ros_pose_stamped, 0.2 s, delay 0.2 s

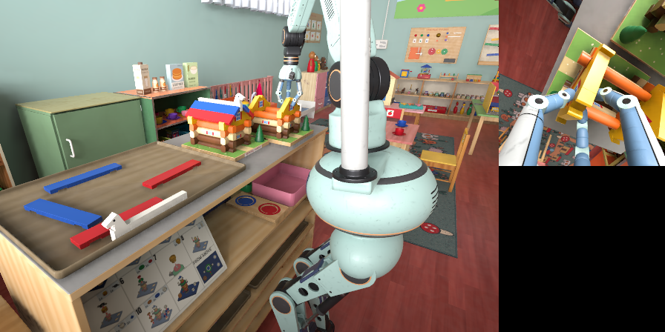R 309 -298 978, -1 1 -100, 100 0 -1, 28, tips 0 -20 148, 19 13 147, -20 12 147. Base. Camera -218 783 1197, 51 -76 -40, -83 -56 1
pose: {position: {x: 0.3086, y: -0.2980, z: 0.9782}, orientation: {x: -0.706, y: -0.708, z: -0.001, w: 0.005}}
gripper: {position: 0.0281}
thumb: {thumb_x: 0.0000, thumb_y: -0.0199, thumb_z: 0.1478}
index: {index_x: 0.0192, index_y: 0.0125, index_z: 0.1470}
middle: {middle_x: -0.0199, middle_y: 0.0123, middle_z: 0.1474}
base: {forward: 0.0000, left: 0.0000, turn_left: 0.000}

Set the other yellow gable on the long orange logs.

pose: {position: {x: 0.3081, y: -0.2973, z: 0.9730}, orientation: {x: -0.703, y: -0.711, z: 0.003, w: 0.004}}
gripper: {position: 0.0136}
thumb: {thumb_x: 0.0000, thumb_y: -0.0024, thumb_z: 0.1395}
index: {index_x: 0.0122, index_y: -0.0004, index_z: 0.1422}
middle: {middle_x: -0.0126, middle_y: -0.0006, middle_z: 0.1425}
